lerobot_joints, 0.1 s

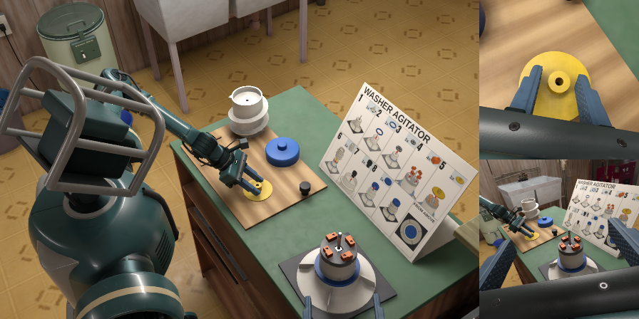R joints 9 40 25 111 -61 80 -54, 415 -276 337, 36 93 -6, 93 -36 11, 110. L joints 44 81 -83 115 -144 18 37, 430 313 32, 61 -33 -72, -47 -88 0, 40. Torso joints 455. Base. Camera 164 -701 1202, 15 69 -71, 95 -29 -8
{"right_j1.pos": 9.2, "right_j2.pos": 40.2, "right_j3.pos": 24.7, "right_j4.pos": 111.1, "right_j5.pos": -61.1, "right_j6.pos": 80.2, "right_j7.pos": -53.5, "right_grip.pos": 100, "left_j1.pos": 43.9, "left_j2.pos": 80.9, "left_j3.pos": -82.8, "left_j4.pos": 115.0, "left_j5.pos": -143.8, "left_j6.pos": 18.0, "left_j7.pos": 36.6, "left_grip.pos": 36, "t1.pos": 455.1, "forward.pos": 0.0, "left.pos": 0.0, "turn_left.pos": 0.0}

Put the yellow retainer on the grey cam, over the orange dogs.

{"right_j1.pos": 9.2, "right_j2.pos": 40.1, "right_j3.pos": 24.7, "right_j4.pos": 111.1, "right_j5.pos": -61.1, "right_j6.pos": 80.2, "right_j7.pos": -53.5, "right_grip.pos": 100, "left_j1.pos": 43.9, "left_j2.pos": 80.9, "left_j3.pos": -82.8, "left_j4.pos": 115.0, "left_j5.pos": -143.8, "left_j6.pos": 18.0, "left_j7.pos": 36.6, "left_grip.pos": 17, "t1.pos": 455.1, "forward.pos": -0.2, "left.pos": 0.0, "turn_left.pos": 0.0}
